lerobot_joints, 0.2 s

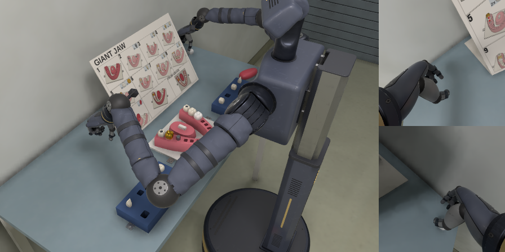R joints 80 55 -89 63 87 -44 3, 681 -431 58, 0 0 -100, 99 11 0, 28, tips 15 17 124, 15 76 126, 6 44 74, -10 40 66, -21 39 59. L joints 37 61 -26 111 53 -80 32, 545 354 127, 0 0 -100, -100 -1 0, 20, tips 15 -22 124, 15 -71 125, 7 -43 74, -10 -40 66, -21 -39 60. Torso joints 658. Base. Camera -178 998 1020, 37 -64 -68, -86 -50 1
{"right_j1.pos": 80.1, "right_j2.pos": 54.8, "right_j3.pos": -89.4, "right_j4.pos": 63.1, "right_j5.pos": 86.6, "right_j6.pos": -43.9, "right_j7.pos": 2.8, "right_grip.pos": 29, "right_thumb_x.pos": 14.5, "right_thumb_y.pos": 17.0, "right_thumb_z.pos": 124.4, "right_index_x.pos": 14.8, "right_index_y.pos": 76.4, "right_index_z.pos": 125.9, "right_middle_x.pos": 6.3, "right_middle_y.pos": 43.9, "right_middle_z.pos": 73.7, "right_ring_x.pos": -9.8, "right_ring_y.pos": 40.0, "right_ring_z.pos": 66.0, "right_little_x.pos": -21.1, "right_little_y.pos": 38.8, "right_little_z.pos": 59.2, "left_j1.pos": 37.2, "left_j2.pos": 61.2, "left_j3.pos": -25.9, "left_j4.pos": 110.9, "left_j5.pos": 52.9, "left_j6.pos": -79.6, "left_j7.pos": 31.9, "left_grip.pos": 21, "left_thumb_x.pos": 15.1, "left_thumb_y.pos": -22.1, "left_thumb_z.pos": 123.9, "left_index_x.pos": 14.9, "left_index_y.pos": -71.4, "left_index_z.pos": 125.1, "left_middle_x.pos": 6.5, "left_middle_y.pos": -43.4, "left_middle_z.pos": 74.2, "left_ring_x.pos": -9.8, "left_ring_y.pos": -40.1, "left_ring_z.pos": 65.8, "left_little_x.pos": -21.5, "left_little_y.pos": -38.9, "left_little_z.pos": 59.7, "t1.pos": 658.2, "forward.pos": 0.0, "left.pos": 0.0, "turn_left.pos": 0.0}

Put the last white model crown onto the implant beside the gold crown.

{"right_j1.pos": 80.4, "right_j2.pos": 56.6, "right_j3.pos": -89.7, "right_j4.pos": 60.6, "right_j5.pos": 91.1, "right_j6.pos": -43.8, "right_j7.pos": -3.2, "right_grip.pos": 30, "right_thumb_x.pos": 14.6, "right_thumb_y.pos": 17.1, "right_thumb_z.pos": 124.4, "right_index_x.pos": 14.8, "right_index_y.pos": 77.1, "right_index_z.pos": 125.8, "right_middle_x.pos": 6.3, "right_middle_y.pos": 43.9, "right_middle_z.pos": 73.9, "right_ring_x.pos": -9.9, "right_ring_y.pos": 40.0, "right_ring_z.pos": 66.2, "right_little_x.pos": -20.8, "right_little_y.pos": 38.8, "right_little_z.pos": 59.2, "left_j1.pos": 37.2, "left_j2.pos": 61.1, "left_j3.pos": -25.9, "left_j4.pos": 110.9, "left_j5.pos": 52.9, "left_j6.pos": -79.7, "left_j7.pos": 31.9, "left_grip.pos": 21, "left_thumb_x.pos": 15.2, "left_thumb_y.pos": -21.9, "left_thumb_z.pos": 123.9, "left_index_x.pos": 14.7, "left_index_y.pos": -71.5, "left_index_z.pos": 125.0, "left_middle_x.pos": 5.7, "left_middle_y.pos": -43.8, "left_middle_z.pos": 74.7, "left_ring_x.pos": -9.8, "left_ring_y.pos": -40.1, "left_ring_z.pos": 65.8, "left_little_x.pos": -20.9, "left_little_y.pos": -38.7, "left_little_z.pos": 59.3, "t1.pos": 657.8, "forward.pos": 0.0, "left.pos": 0.0, "turn_left.pos": 0.0}
